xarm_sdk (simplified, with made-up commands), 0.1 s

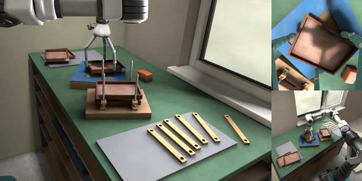R 377 -509 885, 0 1 -100, 29 -96 -1, 143, tips 0 -72 201, 69 41 200, -70 41 200. Base. Camera -730 -481 1290, 88 -17 -44, -15 -98 8
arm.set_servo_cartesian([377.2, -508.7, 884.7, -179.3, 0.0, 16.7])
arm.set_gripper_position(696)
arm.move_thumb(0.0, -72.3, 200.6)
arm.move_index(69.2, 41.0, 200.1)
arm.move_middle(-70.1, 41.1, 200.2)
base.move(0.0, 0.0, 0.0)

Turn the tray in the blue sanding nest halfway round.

arm.set_servo_cartesian([374.3, -508.5, 885.2, -179.2, 0.0, 29.2])
arm.set_gripper_position(622)
arm.move_thumb(0.0, -69.6, 200.9)
arm.move_index(46.2, 36.9, 202.2)
arm.move_middle(-47.2, 37.0, 202.4)
base.move(-0.1, 0.1, 0.0)
